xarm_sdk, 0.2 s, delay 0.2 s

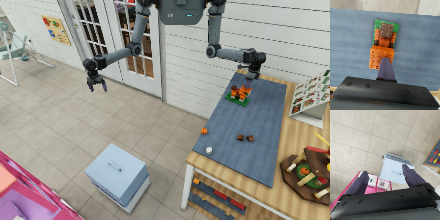R 415 -601 947, 0 0 -100, 0 100 0, 94. L 406 479 997, 0 0 -100, -82 57 0, 0. Base. Camera 1385 -20 1698, -71 -6 -70, -6 100 -2
right.set_servo_cartesian([415.4, -601.3, 946.9, 180.0, 0.0, 180.0])
right.set_gripper_position(850)
left.set_servo_cartesian([406.3, 478.7, 996.9, -179.9, 0.2, -124.8])
left.set_gripper_position(0)
base.move(0.0, 0.0, 0.0)

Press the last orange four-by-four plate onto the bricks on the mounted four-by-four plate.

right.set_servo_cartesian([414.8, -601.8, 946.8, 180.0, 0.0, 180.0])
left.set_servo_cartesian([403.7, 476.5, 985.5, -180.1, 0.0, -124.8])
left.set_gripper_position(4)
base.move(0.2, 0.0, 0.0)
